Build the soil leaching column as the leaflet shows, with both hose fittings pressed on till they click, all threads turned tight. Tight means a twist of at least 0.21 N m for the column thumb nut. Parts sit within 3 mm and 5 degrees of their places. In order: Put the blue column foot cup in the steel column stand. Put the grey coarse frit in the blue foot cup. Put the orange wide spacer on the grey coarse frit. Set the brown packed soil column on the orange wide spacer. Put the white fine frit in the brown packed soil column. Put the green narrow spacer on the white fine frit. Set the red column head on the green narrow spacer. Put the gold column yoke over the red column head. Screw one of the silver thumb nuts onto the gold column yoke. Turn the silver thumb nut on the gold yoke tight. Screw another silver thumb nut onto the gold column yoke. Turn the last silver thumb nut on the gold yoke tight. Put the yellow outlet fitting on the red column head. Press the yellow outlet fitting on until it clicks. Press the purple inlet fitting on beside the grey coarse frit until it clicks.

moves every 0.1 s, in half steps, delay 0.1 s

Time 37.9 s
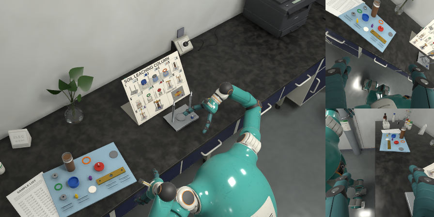C549 R543853541434554449438498578126t500425646i512574647m488574647e632874587 L485839437464579550543466584126t500575645i512426647m488426647e484846360

hold
R500494500e508488499 L500494500e513494492
R502480498e518464495 L502480498e534478481
R502462498e523442493 L502464498502500502500e545460475
R502448500502500502500e521432493 L502452498e543448478
R500444500e517430494 L502446498e536440483
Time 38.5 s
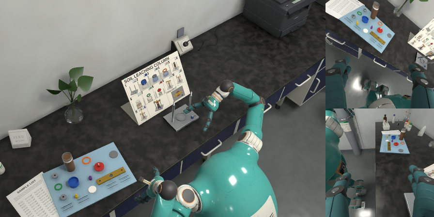C549 R543847541434555449437497578126t500425646i512574647m488574647e635866587 L485833437464578551544466583126t500575645i512426647m488426647e490841357

R498448500e513436492 L500446500e530440486
R500456500e513444492 L498456500e532444483
R500470502498500500500e516456488 L498470502e536452481
R498492502498500498500e513478492 L498490502498500498500e530470486
R498504502 L498500502e517488494
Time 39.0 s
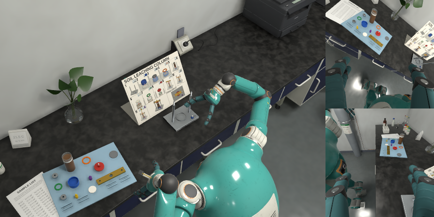C549 R543836541433554449437497578126t500425646i512574647m488574647e639850584 L485821437464578551544466583126t500575645i512426647m488426647e499826353

hold
hold
hold
R500498500
hold
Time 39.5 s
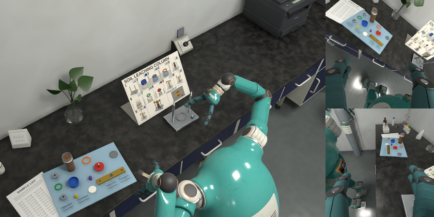C549 R543836541434555449437498578126t500425646i512574647m488574647e640849584 L485822437464579550543467584126t500575645i512426647m488426647e501824352

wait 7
R510498515 L482500490496496501500t500497500i500504500m500504500e484502504
R523494533 L462498477492492499500t500488500i500512500m500512500e467504511
R533492550 L443496468486488500500t500488500i500512500m500512500e465500513
R541492563 L428494460482484501500t500489500i500511500m500511500e479490511
R546490570 L419494453478482501500t500493500i500511500m500511500e491482507
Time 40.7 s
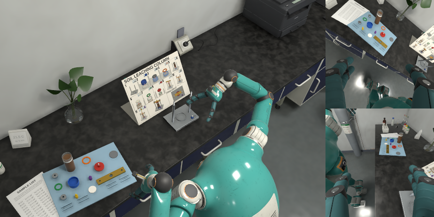C549 R548835550434554449438498578126t500425646i512574647m488574647e644853582 L475821432462582542538473588109t500564646i512437647m488437647e495824354

R549488574 L414494450478480501500t500494500i500511500m500511500e493480507
R549490576 L412496448478478503500t500495500i500511500m500511500e493480507
R549490576 L410496448478478505500t500494499i500511499m500511499e491480509
R549490574502500500500 L412494448477480505500t500493499i500511495m500511495e489480510
R549490576 L412494448477480505500t500492500i500510493m500510493e488478512
